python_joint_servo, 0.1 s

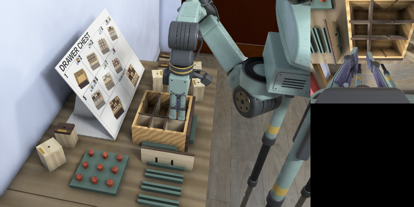R joints 53 111 -51 134 -47 100 -88, 458 106 132, 0 1 -100, 0 -100 -1, 22. Torso joints 580. Base. Camera 390 759 720, 16 -74 -65, -98 -21 0
arm.servo_j([0.932, 1.945, -0.888, 2.331, -0.824, 1.741, -1.536])
arm.gripper.move(0.022)
torso.move(0.580)
base.move(0.000, 0.000, 0.000)

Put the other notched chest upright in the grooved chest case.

arm.servo_j([0.747, 2.008, -0.920, 2.289, -0.816, 1.700, -1.401])
arm.gripper.move(0.019)
